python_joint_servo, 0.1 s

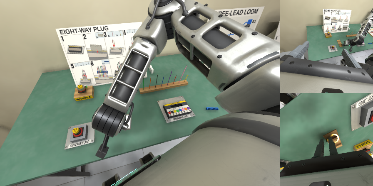R joints 100 8 -122 130 -121 76 -22, 311 -34 34, 40 -4 -92, 46 88 16, 16. L joints 140 121 -66 134 -47 94 -4, 207 334 387, 72 -47 -51, -58 -81 -8, 110. Torso joints 375. Base. Head -29 50. Camera 107 -37 443, 56 -31 -77, -48 -88 0
right.servo_j([1.747, 0.140, -2.121, 2.263, -2.108, 1.333, -0.379])
right.gripper.move(0.016)
left.servo_j([2.445, 2.113, -1.144, 2.336, -0.815, 1.646, -0.074])
left.gripper.move(0.110)
torso.move(0.375)
base.move(0.000, 0.000, 0.000)
head.move(-0.500, 0.881)

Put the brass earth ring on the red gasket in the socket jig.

right.servo_j([1.726, 0.139, -2.144, 2.238, -2.138, 1.317, -0.385])
head.move(-0.498, 0.880)
